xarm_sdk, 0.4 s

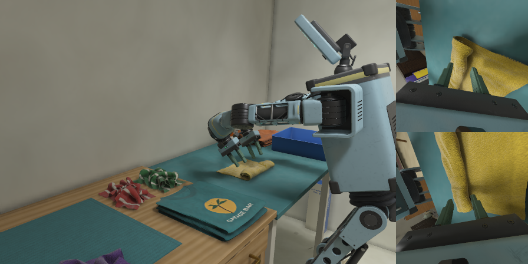R 482 -78 870, -60 19 -78, 79 -1 -61, 41. L 482 93 869, -60 -20 -77, 79 1 -61, 41. Base. Camera -260 1378 1381, 60 -76 -24, -78 -63 2
right.set_servo_cartesian([481.8, -77.6, 869.7, -141.7, -8.5, 82.8])
right.set_gripper_position(316)
left.set_servo_cartesian([482.1, 93.4, 869.3, -141.6, 8.8, 97.7])
left.set_gripper_position(319)
base.move(0.0, 0.0, 0.0)

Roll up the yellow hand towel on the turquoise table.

right.set_servo_cartesian([469.6, -77.7, 878.0, -158.7, -10.0, 85.6])
right.set_gripper_position(386)
left.set_servo_cartesian([469.2, 93.3, 878.0, -158.4, 10.2, 94.9])
left.set_gripper_position(381)
base.move(0.1, -0.1, 0.0)
